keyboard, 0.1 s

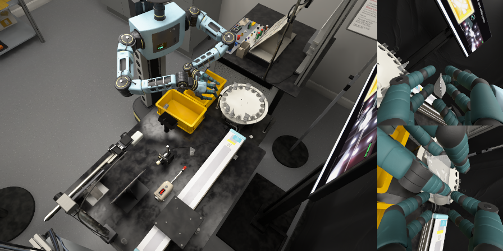R 195 1092 892, 80 59 10, 60 -78 -19, 33, tips 18 -24 131, 19 25 131, -19 22 130, -19 -22 130. L 206 1077 946, 64 -23 -73, -58 -77 -27, 15, tips 19 15 131, 19 -16 131, -19 -18 132, -19 17 132. Base. Camera 2110, 5 85 53, 100 -5 0

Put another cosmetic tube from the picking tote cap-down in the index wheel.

R> a11 r5 s2 j1 L> d1 r2 w7 k1 e1 j2
